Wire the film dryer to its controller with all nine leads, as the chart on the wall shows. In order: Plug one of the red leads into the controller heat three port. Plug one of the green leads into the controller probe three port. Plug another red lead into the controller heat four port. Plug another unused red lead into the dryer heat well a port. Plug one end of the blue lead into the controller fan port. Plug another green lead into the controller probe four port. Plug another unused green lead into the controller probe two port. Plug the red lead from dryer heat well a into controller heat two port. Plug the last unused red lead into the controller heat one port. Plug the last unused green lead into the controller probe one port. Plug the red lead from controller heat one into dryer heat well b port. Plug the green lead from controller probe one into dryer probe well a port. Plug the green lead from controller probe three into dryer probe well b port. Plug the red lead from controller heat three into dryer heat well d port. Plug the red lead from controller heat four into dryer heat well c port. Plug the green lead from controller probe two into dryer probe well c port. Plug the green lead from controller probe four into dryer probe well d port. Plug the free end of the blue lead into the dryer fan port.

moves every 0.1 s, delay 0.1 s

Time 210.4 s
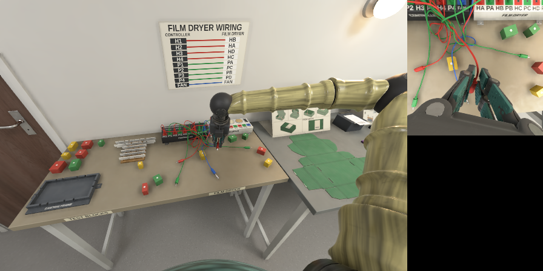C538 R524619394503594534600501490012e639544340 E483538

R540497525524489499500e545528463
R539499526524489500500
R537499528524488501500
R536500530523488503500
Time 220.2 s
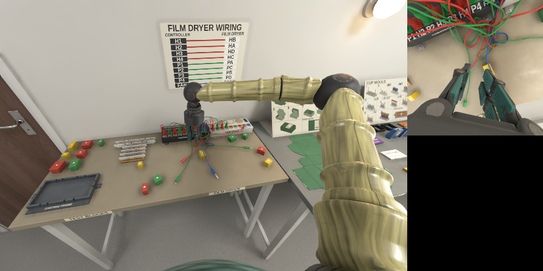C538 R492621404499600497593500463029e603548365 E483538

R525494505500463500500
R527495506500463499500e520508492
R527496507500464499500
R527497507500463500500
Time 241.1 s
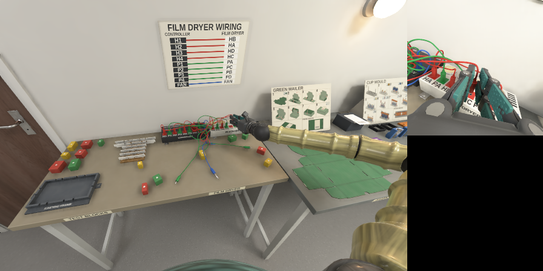C538 R547625449457523588590499544013e659584322 E483538

R498505505
R499502502
hold
hold
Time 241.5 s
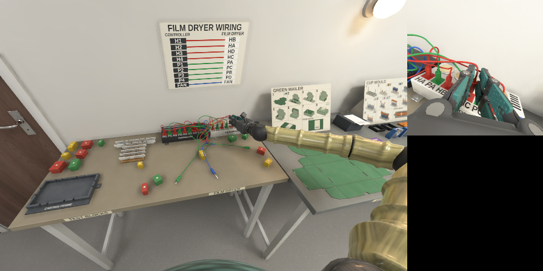C538 R547627451458523588590500543013e658584324 E483538

hold
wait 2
R499503501
R499507501
R500508500
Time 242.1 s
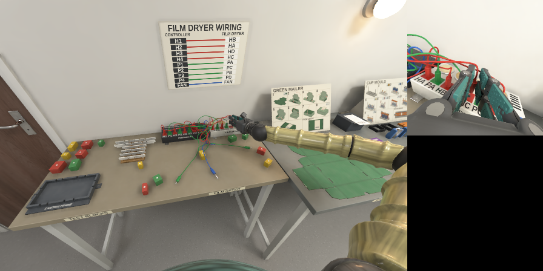C538 R547628452458523588590500543013e658585324 E483538

R500506499
R499506499
R499508500
R500509500
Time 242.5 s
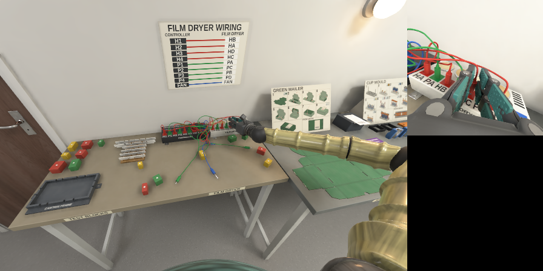C538 R547630452458522588590500543013e658586325 E483538

R500509500
R500511500
R499512500
R499510500
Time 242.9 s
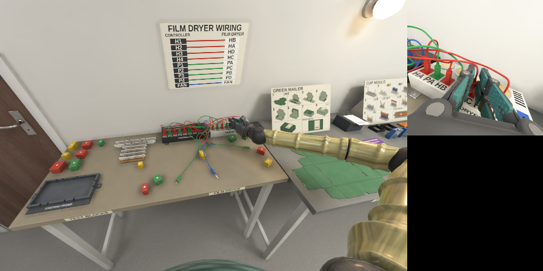C538 R547632452458521588590500543013e658587325 E483538

hold
R500503500
R500499500
R500498500
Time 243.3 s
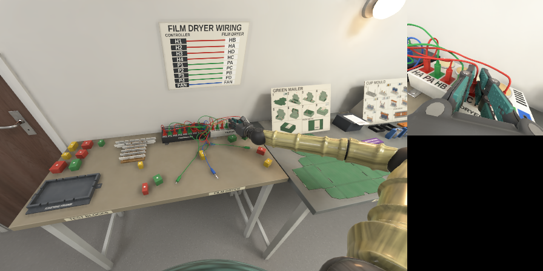C538 R547632452458522588590499543013e658587325 E483538

hold
hold
R499498499500500500510
R499499499500500500505
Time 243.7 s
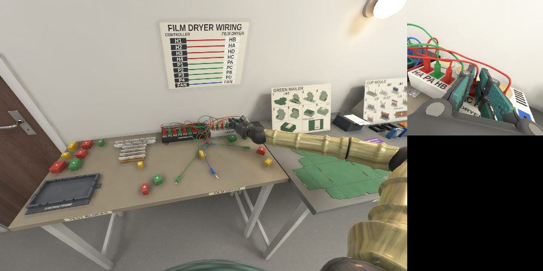C538 R547632452458523588590500543013e658586324 E483538

hold
hold
R502499496
R506499488
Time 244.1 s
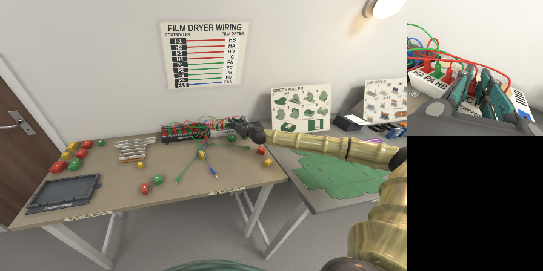C538 R547632451458523588590500544018e658586325 E483538

R511496477
R515493467
R517484465498501499500
R515473468495502497500
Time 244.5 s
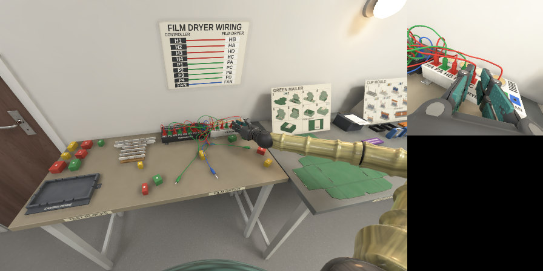C538 R552631441458524588590500543018e663585316 E483538

R513470470492503496500
R508477473488504495500
R504484474485505494500
R500488473483506493500
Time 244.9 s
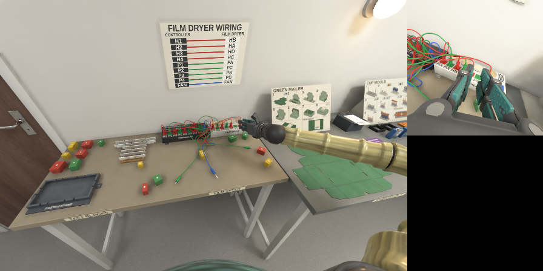C538 R558619427466541585593500537018e670579304 E483538

R489492470479508492500
R474496467475510492511
R464500467473511492500e473487549
R460502469472511493500e465486556
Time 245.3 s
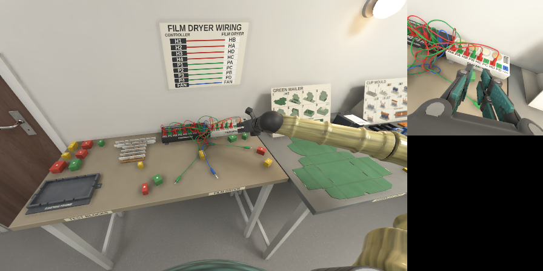C538 R551617415480567572597501526027e667576310 E483538

R458503470471511494500
R457503471471512495500
R456504473471512496500
R456504474471512497500
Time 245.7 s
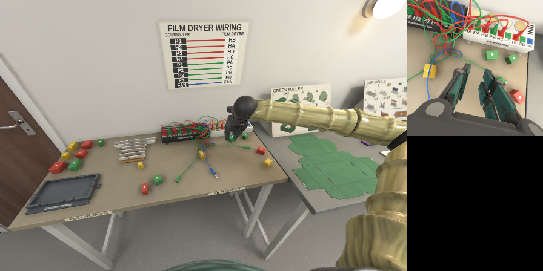C538 R534619402496591541600501509029e651569333 E483538

R455504473472512499500e452493543
R453505473474512500500
R451507473480513501500
R450507473489513501500
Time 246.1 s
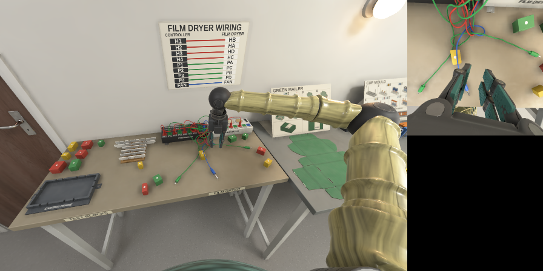C538 R515621391500600504600500490029e631565351 E483538

R450508472495513501500e462500524
R450509472498513501500e463502522
R451514473499512501500e461502521
R453517475500510500500e459504521
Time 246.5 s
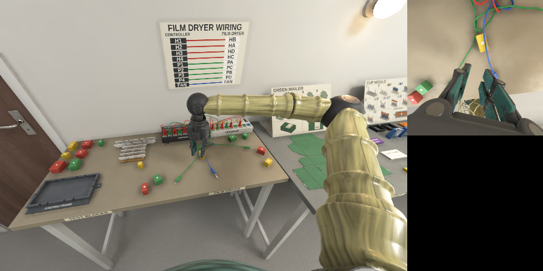C538 R493624379499600497596500471029e615564362 E483538

R460521479500506500500
R469524483
R479522488500501501500
R486517492
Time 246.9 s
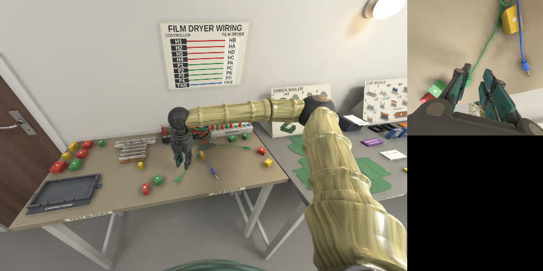C538 R478635371500600497593499464029e599567370 E483538

R491511495
R495506497
R497503498
hold
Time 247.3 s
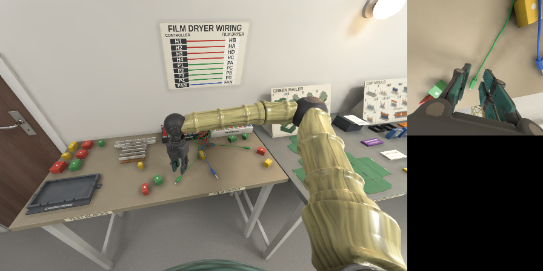C538 R474639369499600497593500463029e594569372 E483538

hold
hold
R500500500
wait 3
R501503497500502500489
R502507495500504500500
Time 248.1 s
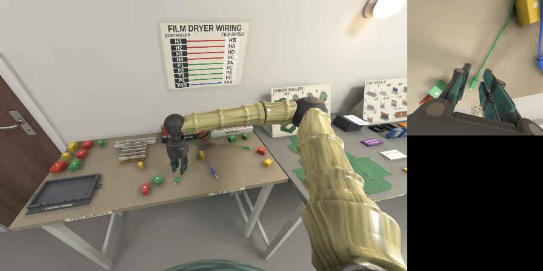C538 R474639369499600497593500464029e594569372 E483538

R502512493499505500500
R501514493499505500500
R500513494500503500500e500509500
R499510496e499508501
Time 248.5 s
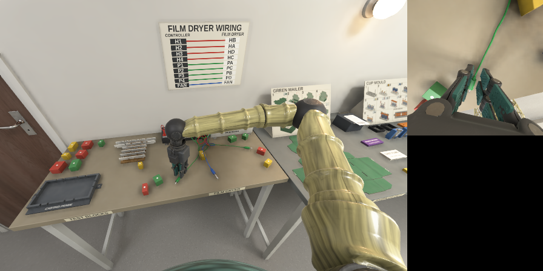C538 R475644366499600496590500457018e595571372 E483538

R499507498e497506501
R499504499
hold
hold
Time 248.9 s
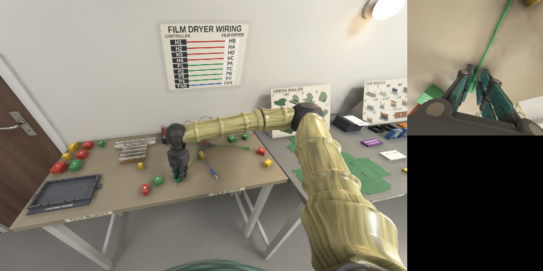C538 R475649365499600497590500457018e594575372 E483538

R499499500500500500482
hold
hold
hold
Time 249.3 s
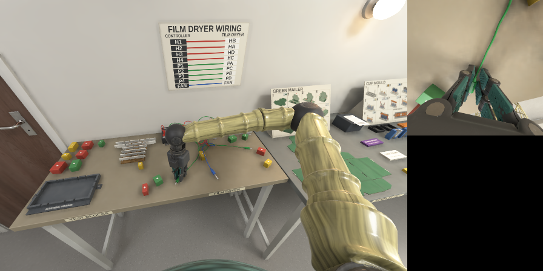C538 R475648365499600497590500457013e594575372 E483538

hold
hold
R500491500
R500480500
R501468501
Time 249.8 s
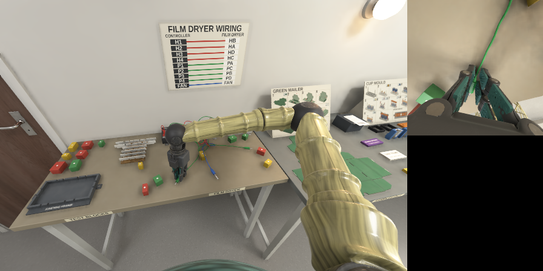C538 R475647365499600497590500457013e594574372 E483538

R502460502e503480497
R504453507500498499500e507478496
R507450512500495499500e509478495
R513449516500492500500e512480493
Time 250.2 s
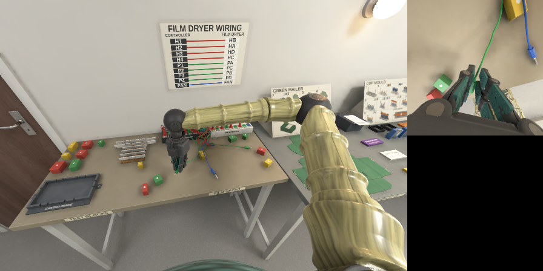C538 R476627367499600497591500459013e597562370 E483538

R520453517501489499500e517482491
R529460517505488498500
R537466518511487497500
R543472517517487496500
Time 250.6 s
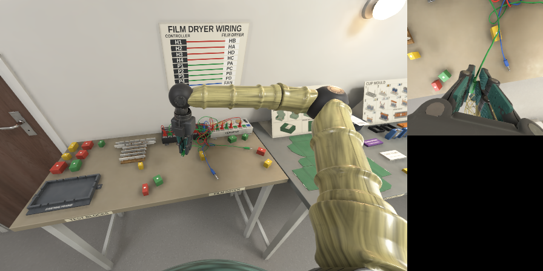C538 R484610374500600500596500472013e604557366 E483538

R546477516521488495500e539491477
R547482517523488496500
R547487519524488497500
R547492522525488499500
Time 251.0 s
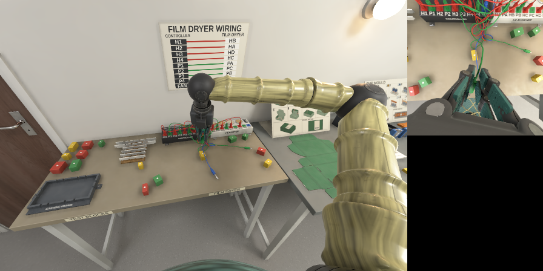C538 R506599382502595533600500493013e627553352 E483538

R546497524525487500500
R545503526525487501500
R542508528524488503500e554535449
R539514530524488504500
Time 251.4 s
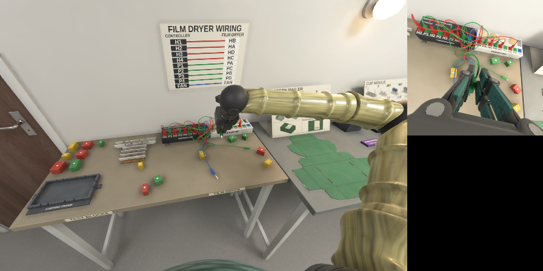C538 R524598392494580560600500509013e645559338 E483538

R537518531525487505500
R535519531525487507500
R533520531524488508500
R529519529521489507500
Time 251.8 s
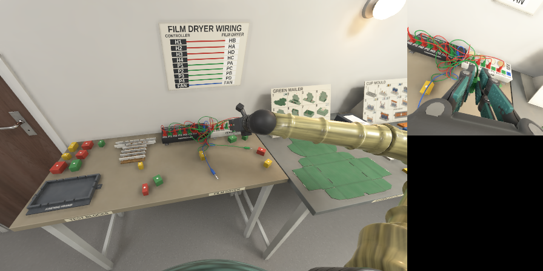C538 R542606407475549583596500529013e668576309 E483538

R524517526519491507500
R520515525517493507500
R516515526514495506500
R512514528512496506500
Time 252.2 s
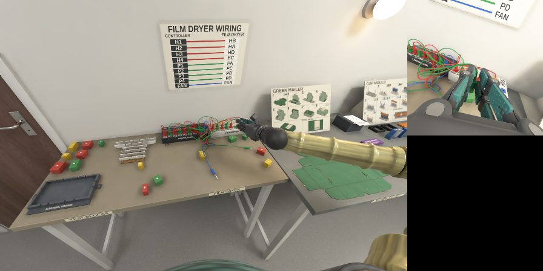C538 R551611418462525589592500539013e672579300 E483538

R510514530511497505500
R507516537510499504500
R503517545508500504500
R499518544
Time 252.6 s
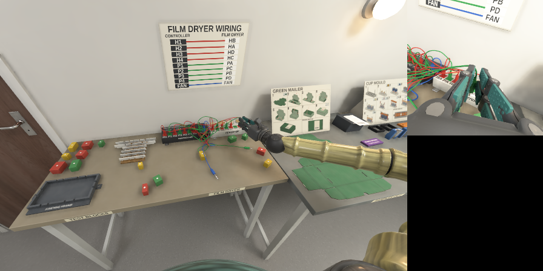C538 R556617432457507590590499543013e669581305 E483538

R496517537501500501500
R496514526
R497511518
R497508511
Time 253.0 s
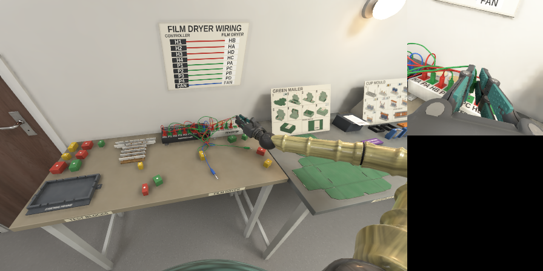C538 R556625449456502590590500544013e662584319 E483538

R498505506
R499502502
hold
hold
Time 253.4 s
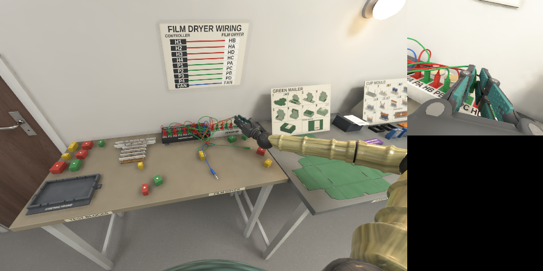C538 R555627451457503590590500543013e661584320 E483538

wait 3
R499503500
R498507501
R498507501
R499506500
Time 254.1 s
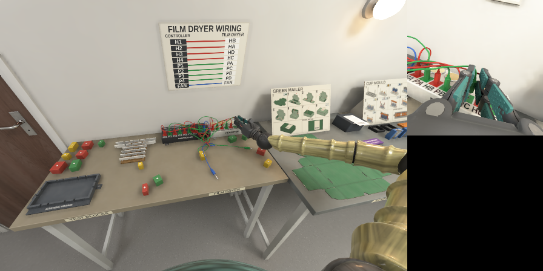C538 R555629452456503590590500544013e660585321 E483538

R500506499
R499508499
R499510500e498506502
R500512500e499506501
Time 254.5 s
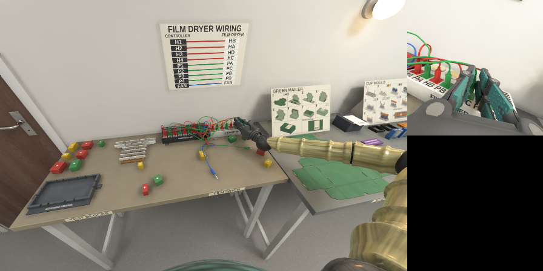C538 R555631452457502590590500543013e660586322 E483538

R500512500e498505502
R500513500
hold
hold
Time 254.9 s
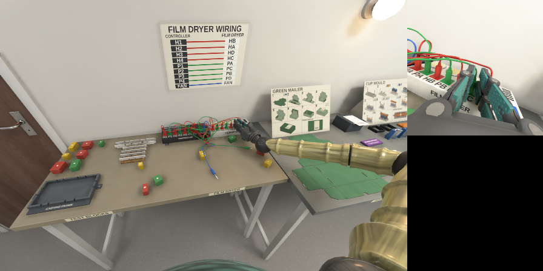C538 R555634452457501590590500543013e659588322 E483538

R499504500
R499499500
hold
hold
